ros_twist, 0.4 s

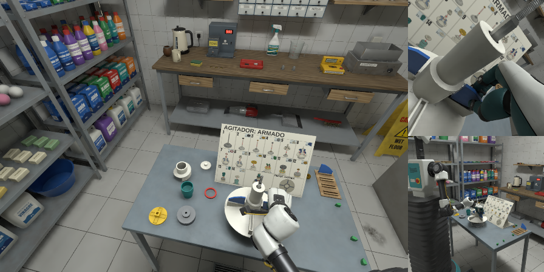R 346 -391 147, 11 -24 -96, 82 -53 22, 0, tips 14 39 124, 24 53 126, 6 54 125, -10 43 56, -22 42 51. Base. Head -18 42. Camera 68 -30 845, 71 -23 -67, -31 -95 0

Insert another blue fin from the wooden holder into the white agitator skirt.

twist: {linear: {x: 0.006, y: -0.002, z: -0.003}, angular: {x: 0.08, y: 0.13, z: 0.00}}
gripper: {position: 0.000}
thumb: {thumb_x: 0.000, thumb_y: 0.000, thumb_z: 0.000}
index: {index_x: 0.000, index_y: 0.000, index_z: 0.000}
middle: {middle_x: 0.000, middle_y: 0.000, middle_z: 0.000}
ring: {ring_x: 0.000, ring_y: 0.000, ring_z: 0.000}
little: {little_x: 0.000, little_y: 0.000, little_z: 0.000}
cmd_vel: {linear: {x: 0.000, y: 0.000}, angular: {z: 0.000}}
head: {pan: 0.00, tilt: 0.00}
